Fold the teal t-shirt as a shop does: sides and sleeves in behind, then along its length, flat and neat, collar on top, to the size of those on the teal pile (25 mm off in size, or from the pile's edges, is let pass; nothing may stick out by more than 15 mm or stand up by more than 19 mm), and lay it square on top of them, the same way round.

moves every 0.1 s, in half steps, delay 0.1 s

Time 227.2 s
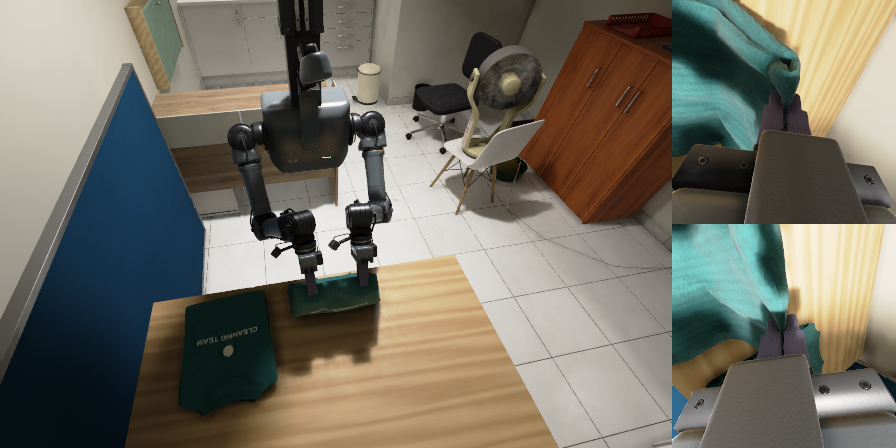C548 R482718374514582444515442420007e433734457 L521718382507582443515443420008e544732474

R502516489 L502514489
R503520483504500501500 L503522483504500501500
R503528483506500501500 L503528483506500501500
R503532483506500501500 L502530481506500501500
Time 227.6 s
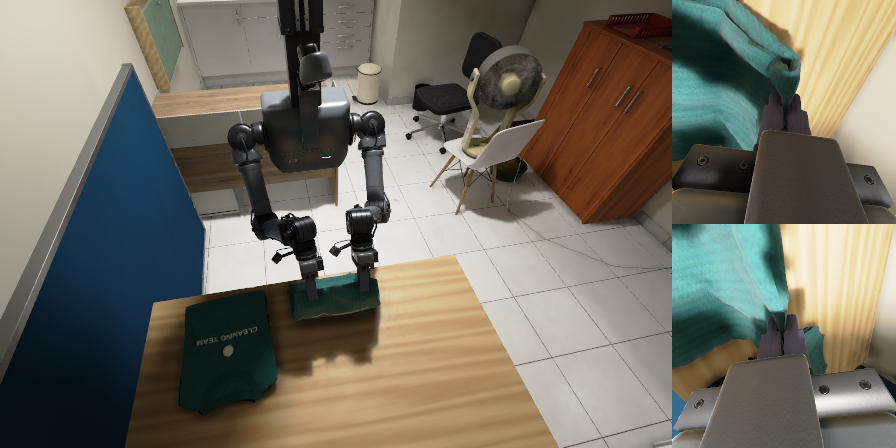C548 R483722371513584447515445418007e434734457 L522722379506584446516446418008e542732474

R504534481506500501500 L504532479506500501500
R505532476508500500500 L503532477506502501500
R505532476508500500500 L503532477508502500500
R503534477507500503500 L505534476508500500500
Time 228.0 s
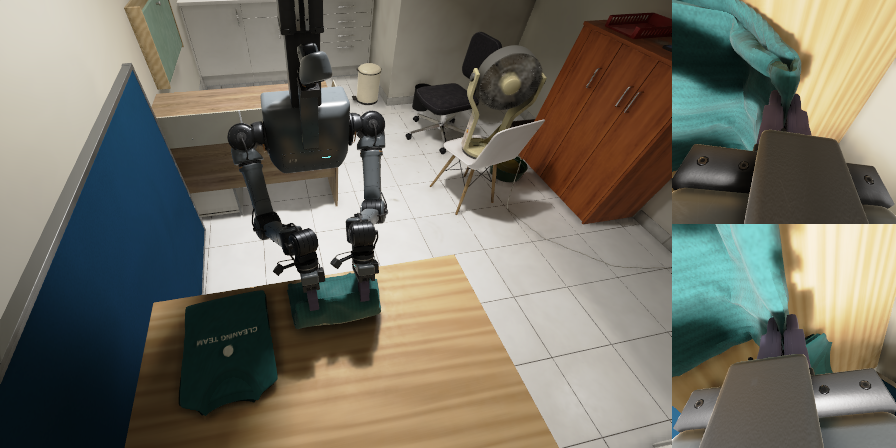C548 R484729367513587452516450415007e435733456 L522729374505587450516450415008e539731473

R504534479507500503500 L504534479507500503500
R503532477506500501500 L504532479507500503500
R503532477508500500500 L505532476506500501500
R503532477508500500500 L505532474506500501500
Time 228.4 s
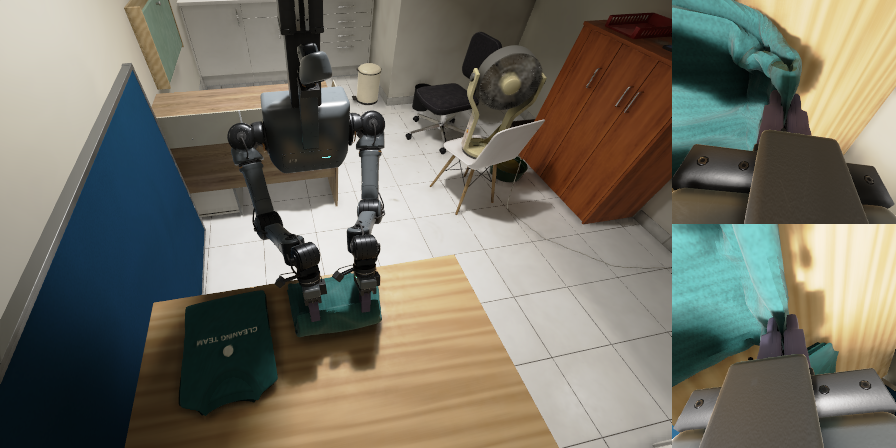C548 R484737361511589456516455412007e437730454 L523737369504589455516455412008e535730472

R505532476506500501500 L505532476508500500500
R505532476506500501500 L503532477506500501500
R503532477506500501500 L503532477506500501500
R503532477506500501500 L505532476507500503500
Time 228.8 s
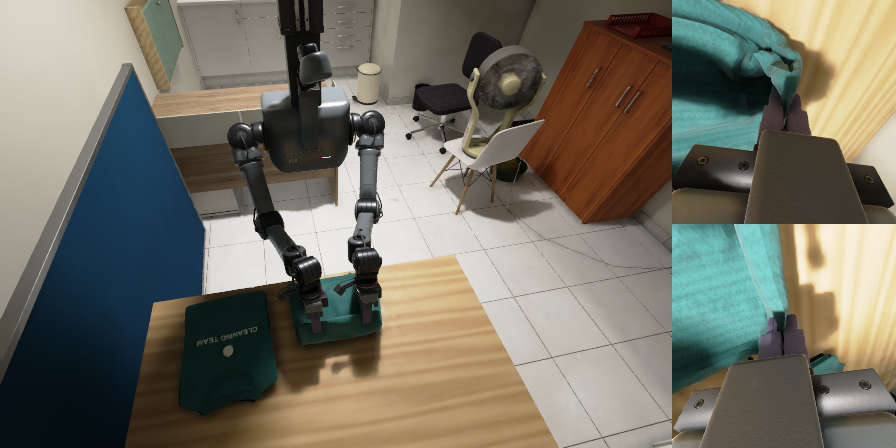C548 R485744356511592461517460410007e439727452 L524744363504592460517460410008e532726469

R505532476507500503500 L505530474507500503500
R505530474507500503500 L507532474506500501500
R505530474506500501500 L505530474506500501500
R505526474 L503526477
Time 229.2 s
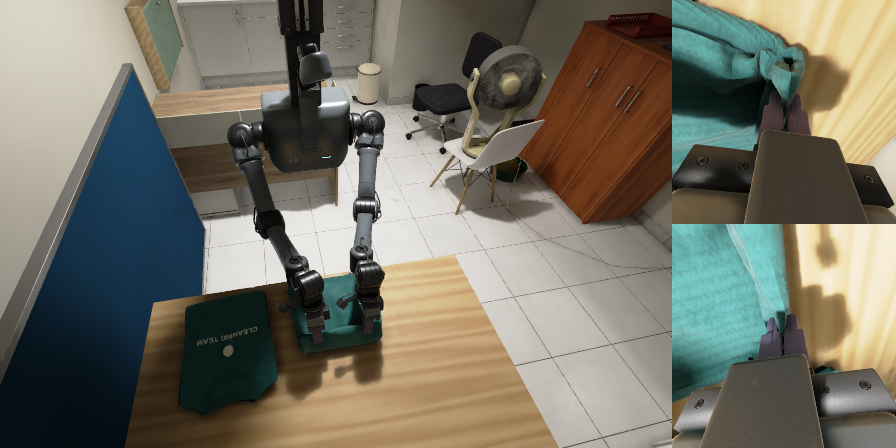C548 R486751351510594466517465408007e440721448 L526751358503594465517465408008e529721465

R503522477502500500500 L504524479502500502500
R504518481504500501500 L504520481
R503514485 L503514485502500500500
R502510489 L502508489
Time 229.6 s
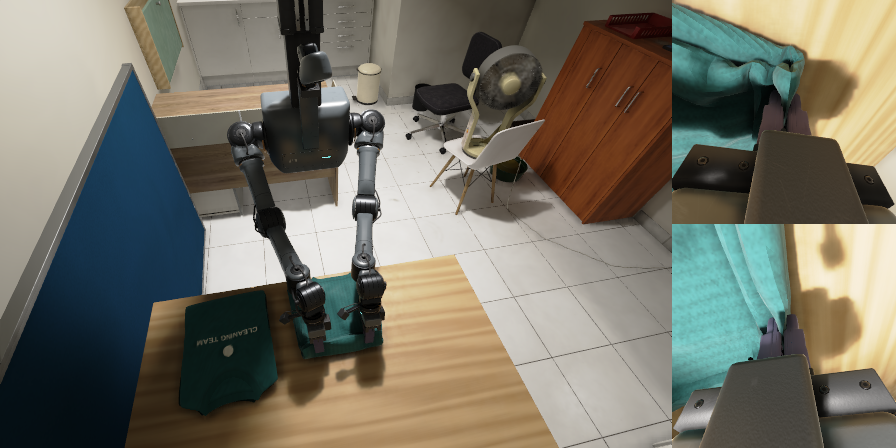C548 R487756346509594469518467407007e442714444 L526756353502594467517467407008e528714461

R501508496 L501506494502500500500
R500504500
R500502500
hold
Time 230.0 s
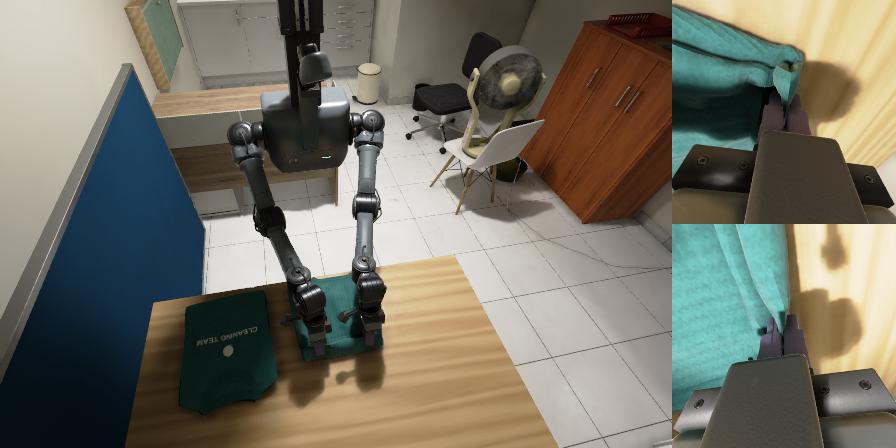C548 R488757344509594469518467407007e443712443 L526757352503595468517468407008e528711459

hold
hold
hold
L502502500
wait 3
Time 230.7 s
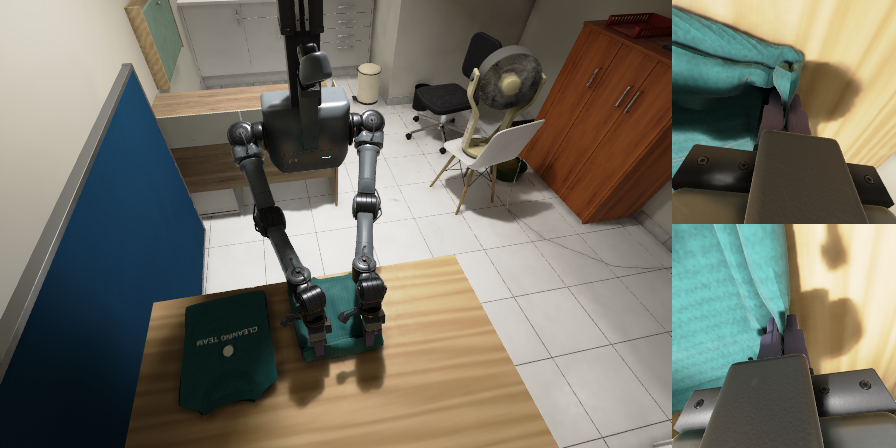C548 R488757344509594469518467407007e443712443 L527757352503595468517468407008e528711459

hold
R500500498498500498524 L502500498498500500524
R501498494496500499536 L503500493496500499536
R502498489494500499500 L504498491491500498500
R503496487491500498540 L503496487491500498540
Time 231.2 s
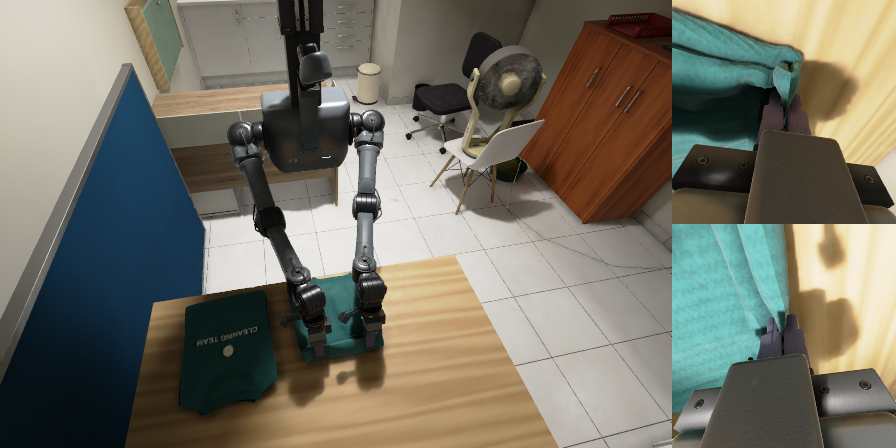C548 R488757343510594466517465408007e442712443 L527757351503594465517465408008e528711459

R503494487489500498540 L503496485491500498540
R503494485489500498535 L501494485489500498536
R502498489493500497500 L502498489492500500500
R503500493496500499500 L501500494494500499500
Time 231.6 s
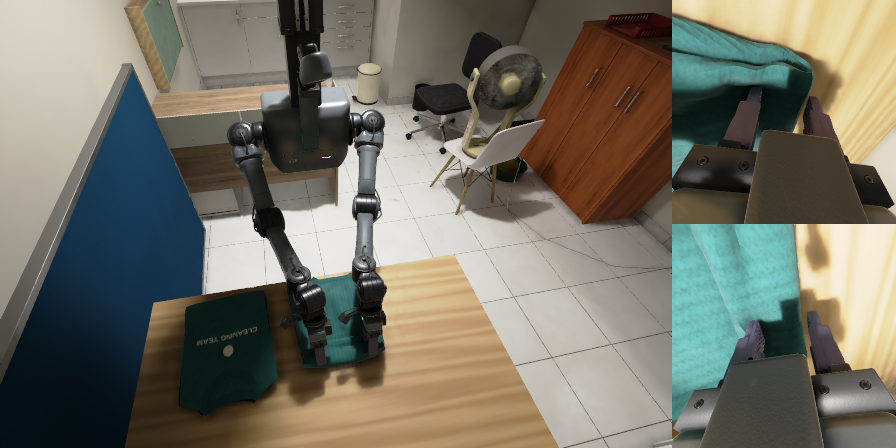C548 R488756340511591459517458411055e442713443 L528756348504591458517458411055e528712460

R501500496496500501500 L501498496
hold
hold
hold
R500500500
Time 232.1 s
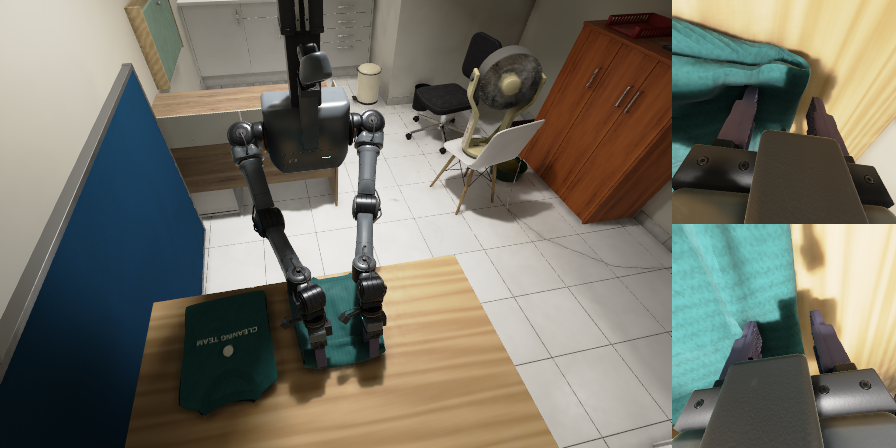C548 R488756340511590458517456412055e441714443 L528756347505590457517456412055e528713460

hold
R500498500
R500490500 L500490500
R500478500 L500478500
R498462500 L502462500
R496450501 L504450501
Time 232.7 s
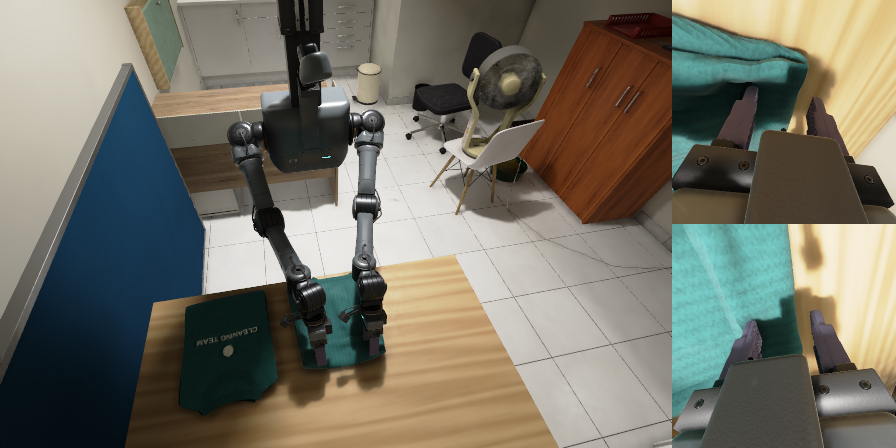C548 R488752340511590458517456412055e441713443 L528752347505590457516456412055e528713460

R494448501 L505446503
R492452502 L506452507
R489462508494500499500 L506462511493500497500
R487470515487502498497 L506472517489498496497
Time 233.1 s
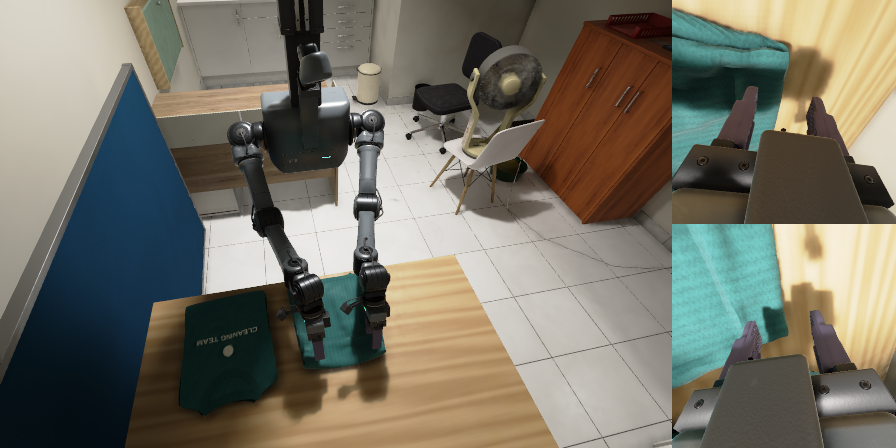C548 R487741340511589457517455412055e441712442 L529741348505589456516455412055e529712460

R484480530485502499500 L505480534487498497500
R482480540485500499500 L503480544485500495500
R477484550485500499500 L503482555485500495500
R475486556485502499500 L502486561487498495500
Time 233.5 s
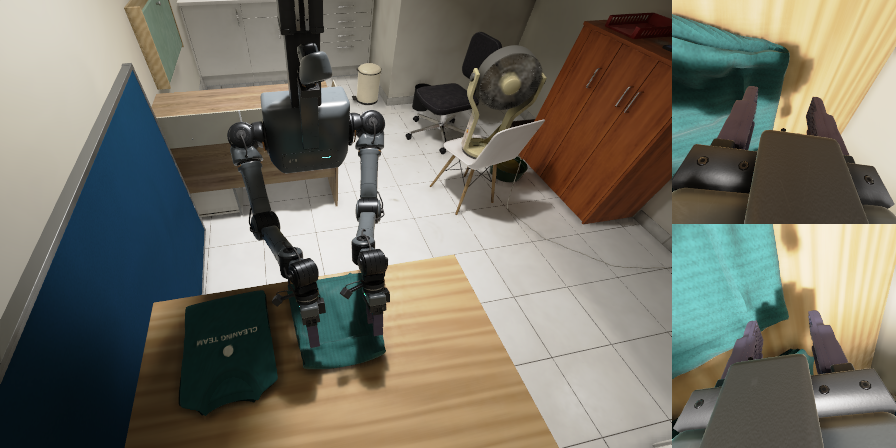C548 R483736347512584447515446418052e436723448 L530736356508584446515445418052e533723466

R474490561485502499500 L501490567487498495500
R475494558487500498500 L501494563489498496500
R480498543492500500497 L501498547493500497500
R489500525494500501497 L502500528496500499500
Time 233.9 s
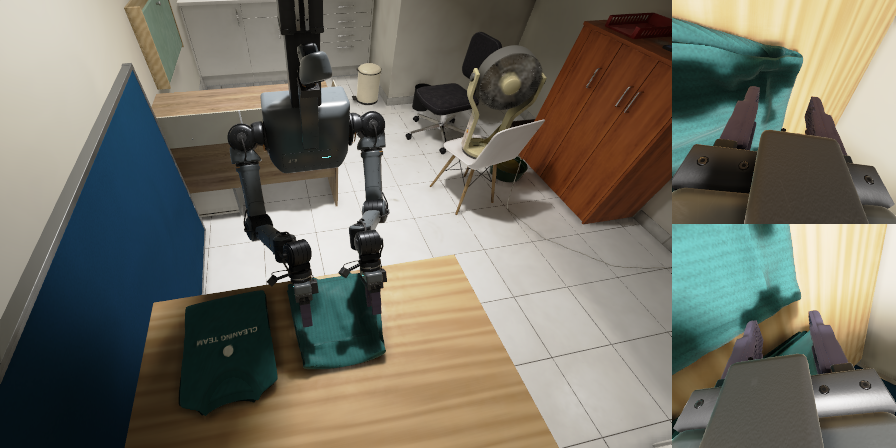C548 R477734360512578438514437424052e426736457 L530734370511578438514437423052e541735477

R496500509498500500497 L502498510498500500497
R498500500500500500497
R500500498500500500497 L502500500500500500497
R500500500 L500502500500500500497
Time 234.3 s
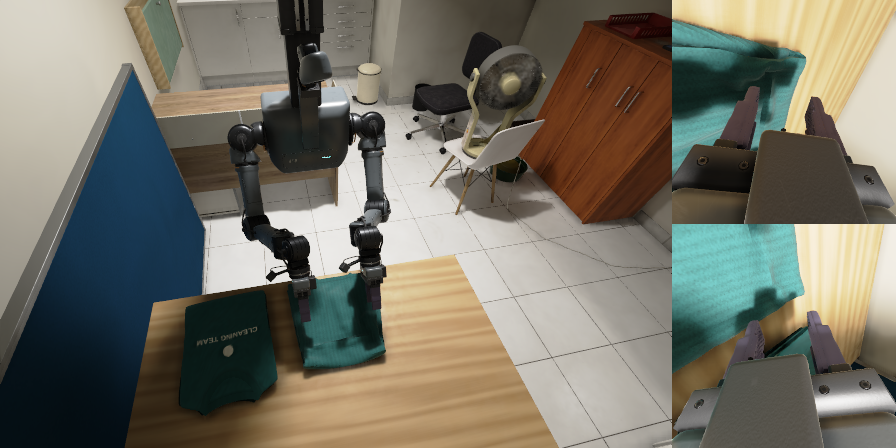C548 R476734362512577437515436425049e423738459 L531734372511577437514436424052e543737480

hold
hold
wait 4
L500498500
hold
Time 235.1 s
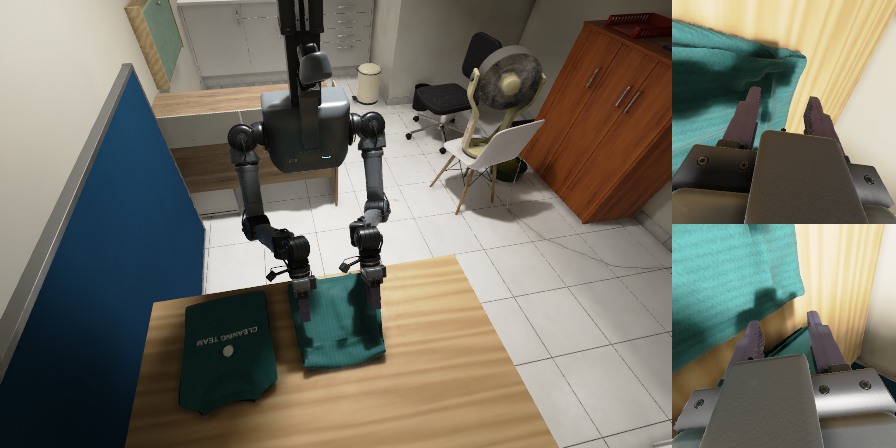C548 R477734362512577437514436425049e423738459 L531734372511577437514436424049e543737480

hold
hold
R500494500 L500496500
R500482500e500482500 L500484500e505484503
R500466500e500464500 L500466498e505466503
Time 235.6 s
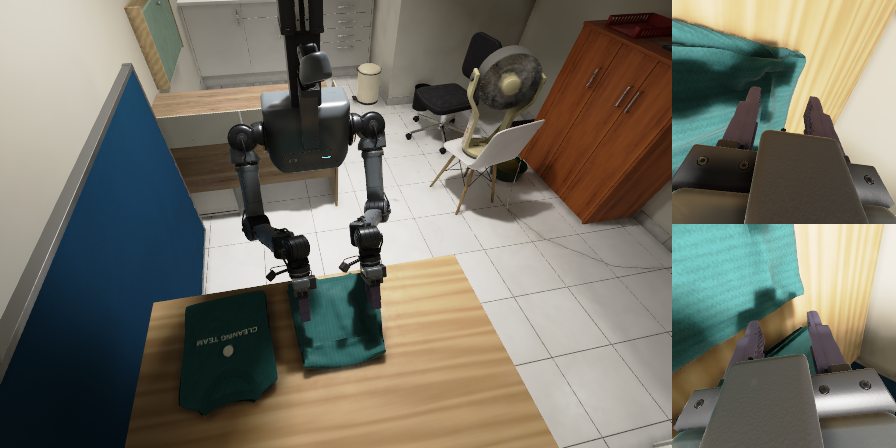C548 R476733362512577437514436425049e424738459 L531733372511577437514436424049e543737480

R502454498e500456500 L500454498e502456500
R500448498e504456497 L500448500e503454495
R500454500e502458498 L500454500e502456498
R500458500e500458500 L500458500e502458500
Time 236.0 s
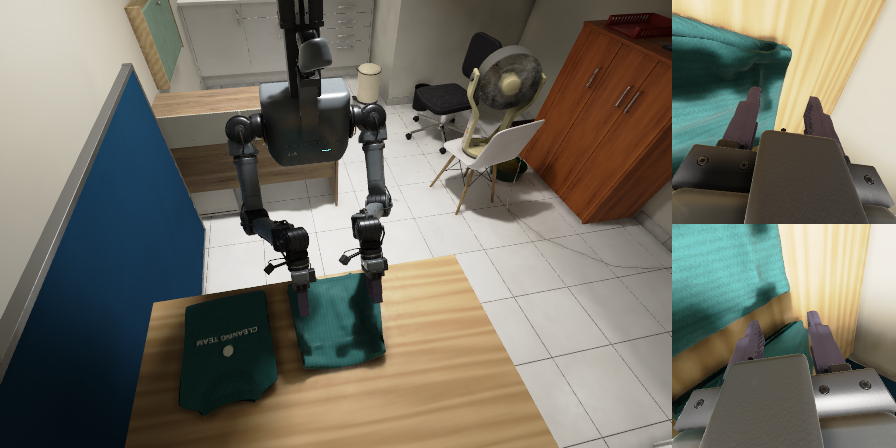C548 R476722362512577437514436425049e424729458 L531722372511577437514436424049e544729480

R500462502e498460500 L498460500e502458500
R500462500e498460500 L500460500e502460500
R500470500e496464503 L500470500e501464504
R500484500e497476505 L500484500e499476506
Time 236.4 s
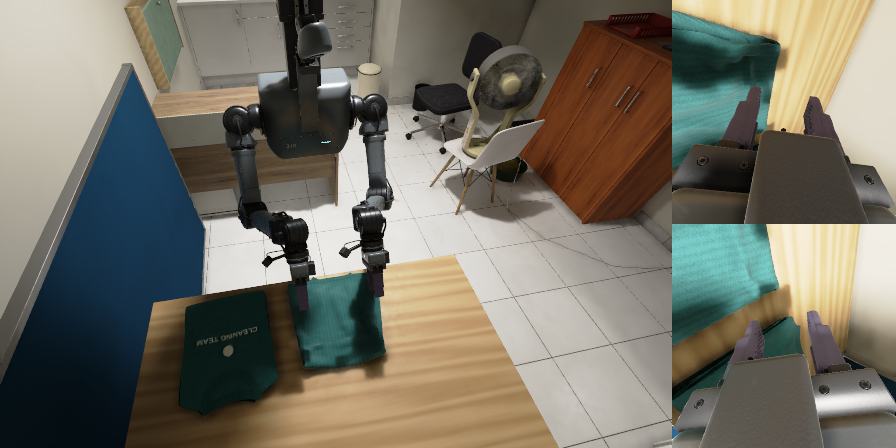C548 R477713362512577437514436425049e424720458 L531713372511577437514436424049e544719480

Le500490502
hold
hold
hold
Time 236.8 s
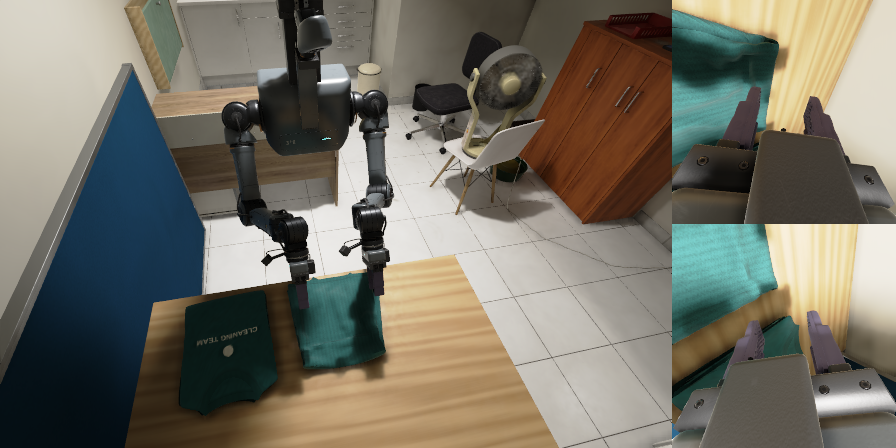C548 R477713362512577437514436425049e423717459 L531713372511577437514436424049e543716481

R499502506 L499504506498500498500
R499508515498500498500 L497508515496500499500
R495516527494502499500 L493516526496500499500
R493520536491502498500 L491522537494500499500
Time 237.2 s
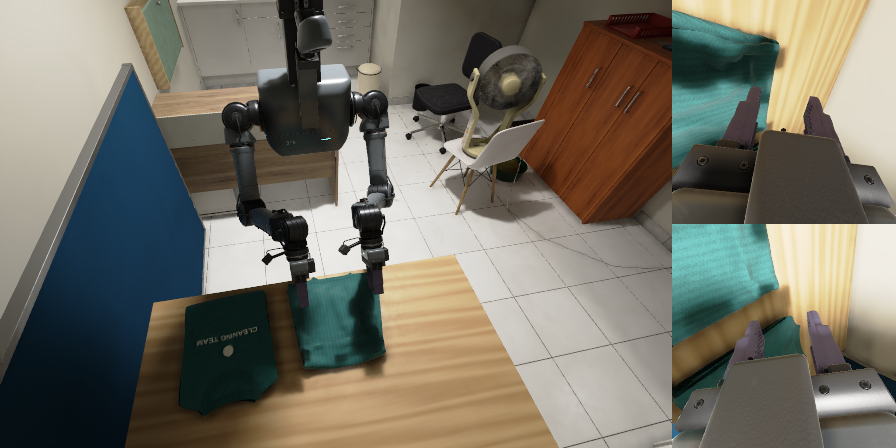C548 R476714364512576436514435426049e422718460 L530713374512575435513434426049e545718482

R493526546489500498500 L489528547489500498500
R493534557489498498497 L486534554487500497497
R492536561487500497500 L487536558487498497500
R490536561487500497500 L487536558487498498500
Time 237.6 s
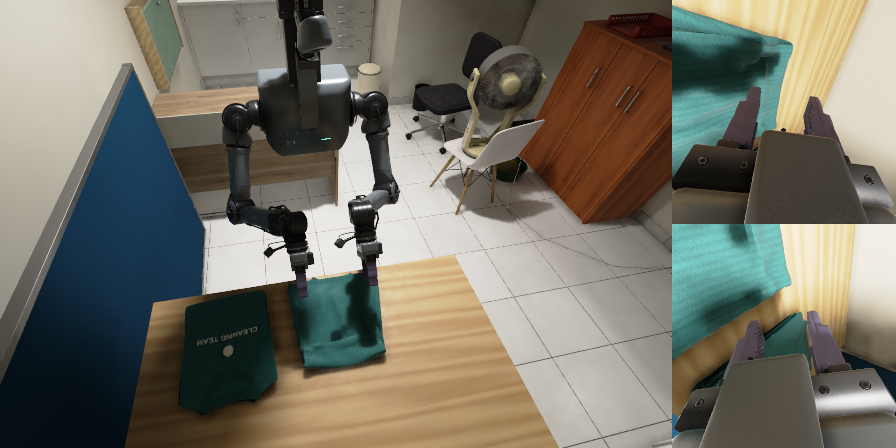C548 R475720375513570429513428431049e410723467 L528720385513570429512428432049e552723493

R491536557487500497500 L485536556487500498500
R493536557489500496500 L485536556487500497500
R492534553489498498500 L488534551487500497500
R495530548489498498500 L491530545489500498500
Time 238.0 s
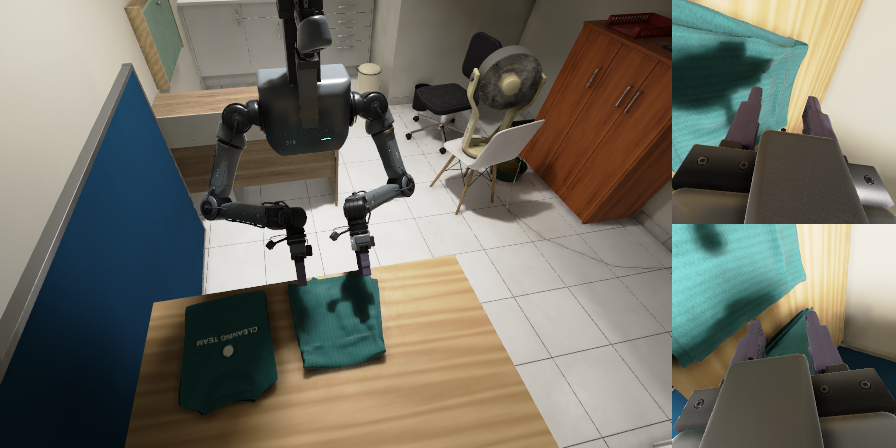C548 R473728389514562423511422439046e388719467 L525728398515562423511421439046e569722502

R496528542491500498500 L490526539492500500500
R495524534494500499497 L490522533492500500497e528474486
R496522531494500499500 L494520530491500498500e510486488
R499522533493500497500 L493520528493500497500e502492487
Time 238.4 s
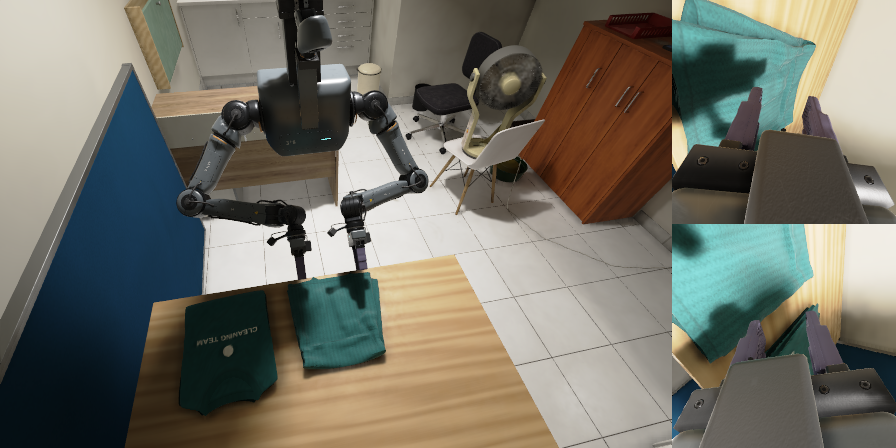C548 R472733397515556418510417445046e376701454 L523734406515555418511417446046e580715500

R496522531494500499496 L493520526493500497496
R496524531494500499500 L495518526491500498500
R496524531492500500500 L495520527491500498500e486522519
R494522530492500502500e593400444 L493520528491500498500e480532533
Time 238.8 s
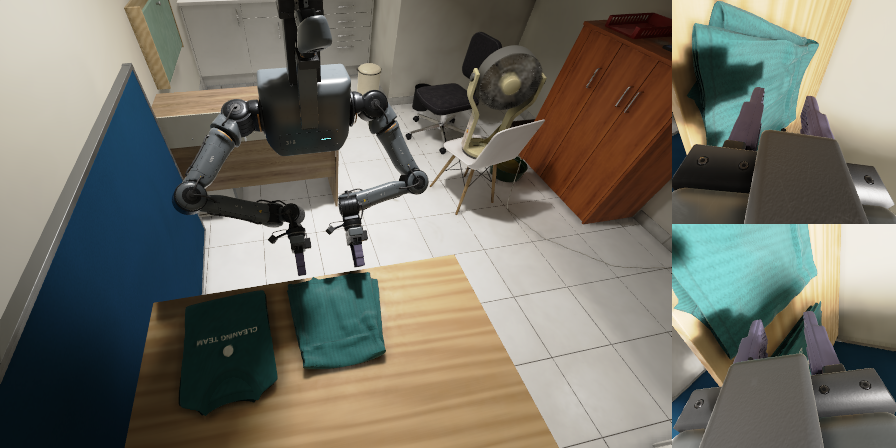C548 R471738404516550415508414450042e383679438 L522738413516550415509413451042e580714499

R491520526492500502500e579414466 L495518527491500498500e482528534
R491520526494500501500e553438481 L495516524494500499500e486524533
R493518524494502501500e529466492 L494516522494500499500e486520533
R493518524496502499500e522486498 L494516522491500498500e488518531
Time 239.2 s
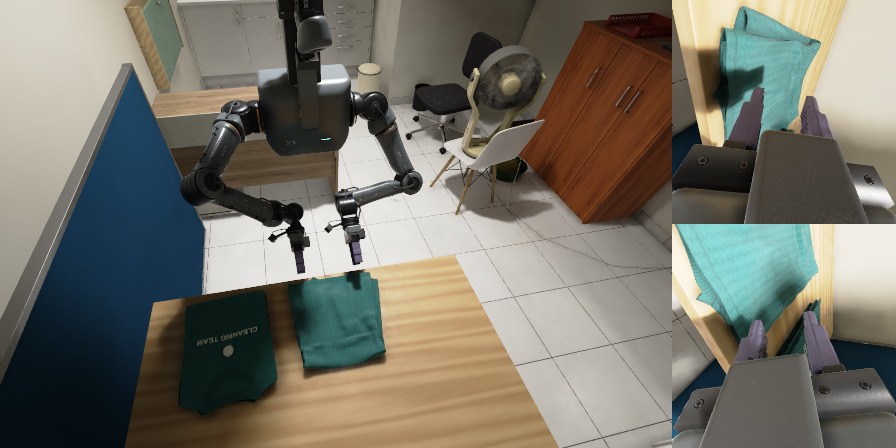C548 R470742409516544412508410456042e401659429 L520742418516545412508411456042e577720506

R495516524496500499500e524498497 L496516521493500497500e490518531
R497516523494500499497e524508499 L496514521494500499497e490516533
R497518525493502497500e529518500 L493518526492500500497e488516541
R494524532491502498500e535530501 L492524532489500498500e486520550
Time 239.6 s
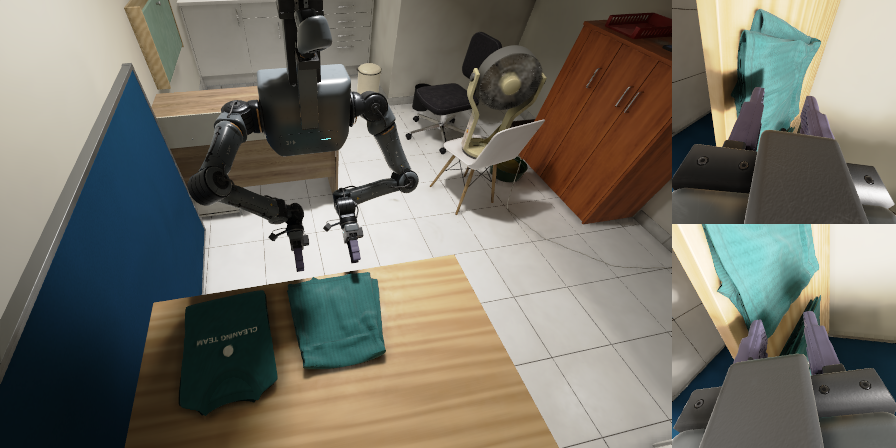C548 R469745414517539410507408461042e408657428 L519745423517540410507408461042e575724513

R494522530492500500500e529530502 L493520528491500498500e487516546
R498512521494500499500e519522502 L496514519494500499500e490510533
R500504508496500499500e511514502 L497506507
R500502500e498504500
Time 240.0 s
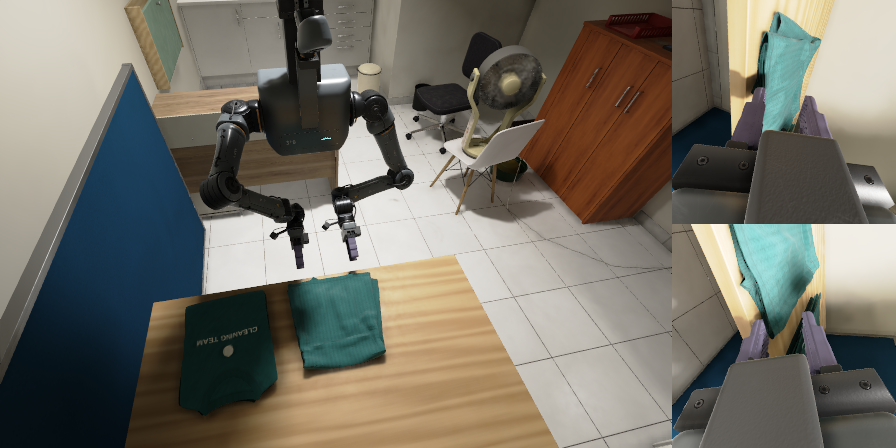C548 R468749420517534408506406466039e415662428 L518750429517534408506406466039e572727523

L500500500
hold
hold
hold
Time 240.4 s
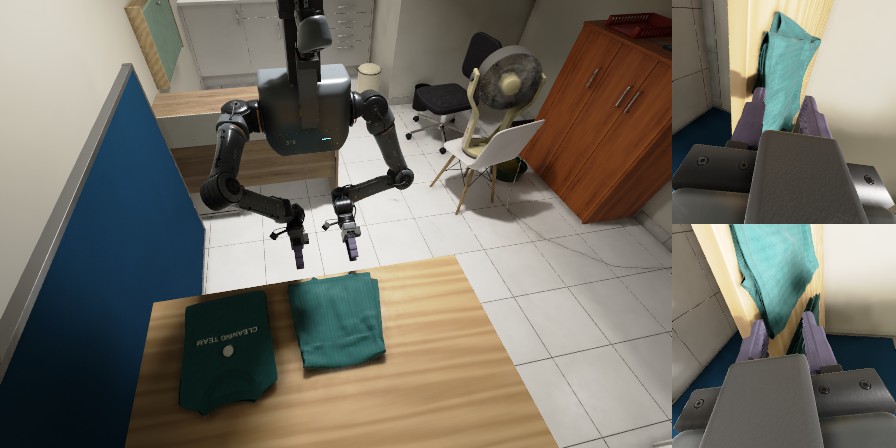C548 R468749419517534407506406467039e415663428 L518750429517534408506406466039e572727523

hold
R499500496502500500500 L504498497e499502506
R496498493504500501495 L507498493502500500495e500502510
R495496485506500501500e467494499 L512496487506500501500e504500507
R491496477509500502488 L517494484509500502488e507496505
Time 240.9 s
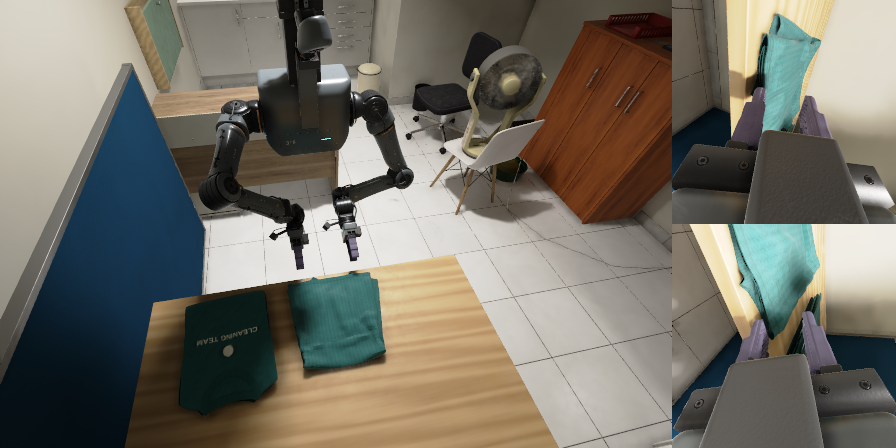C548 R468749419517535408506406465039e413663428 L519749428517535408506406466039e572728524

R492494471511500502500 L522494479511500502500e510496508
R491494467513500502493e444490503 L526496476513500502494e508496509
R493496465513500503500 L525496474513500503500e512494498
R493498467515500503493 L523496473513500503493
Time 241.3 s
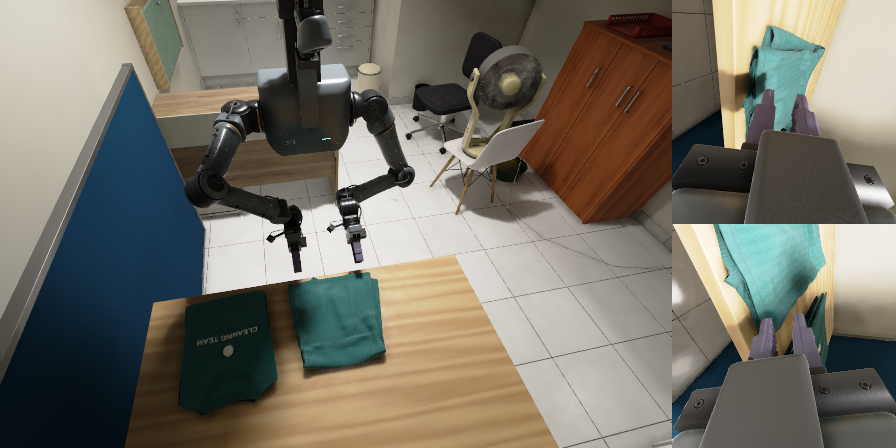C548 R466748413516543411507410458020e402660429 L524748423517542411508409458021e574727526

R498498468515500501500 L520496469513500502500
R499500467515500503496 L516498468513500503495
R504502469513500503500 L512502469513500503500
R505504466511500502500 L508504470513500502500
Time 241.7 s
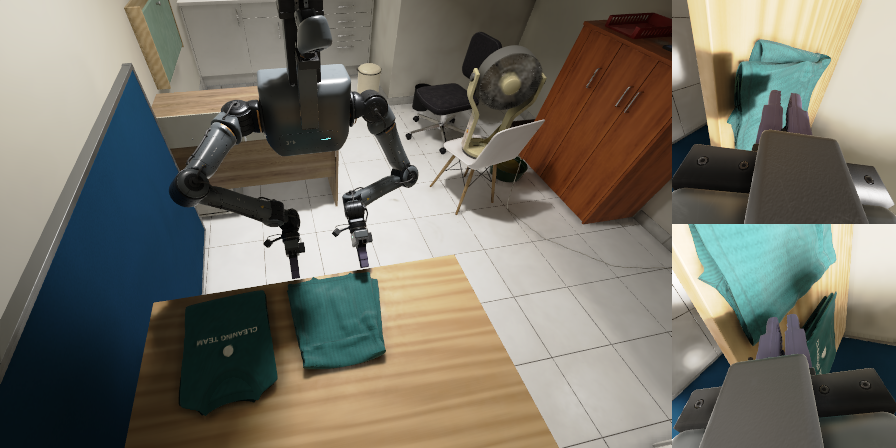C548 R465747405515553416509415448009e388664433 L528748417516551416510414450009e577725522

R507508466511498502500 L505508466513500502500
R505514464511500502491 L507514464511500502491e494502491
R506520468511500502500 L505518466511502504500e489506498
R505522476510500500500 L507522474511502504500
